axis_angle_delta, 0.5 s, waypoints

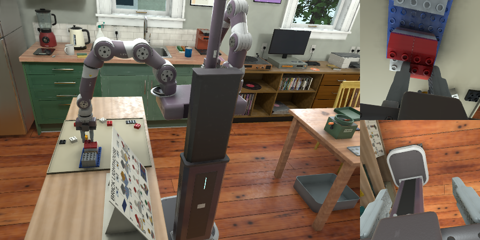R 303 -172 303, 0 0 -100, 0 -100 0, 94. L 61 582 74, 0 1 -100, 9 100 1, 30. Base. Camera -1125 496 866, 82 -28 -50, -28 -96 8

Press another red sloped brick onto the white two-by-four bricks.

right position: 0.0 -0.1 0.0; rotation: 0.99 -0.13 0.02 0.1
left position: 0.0 -0.2 -1.4; rotation: -0.86 0.51 0.04 0.2; gripper: 0.0
base: 0.0 0.0 0.0
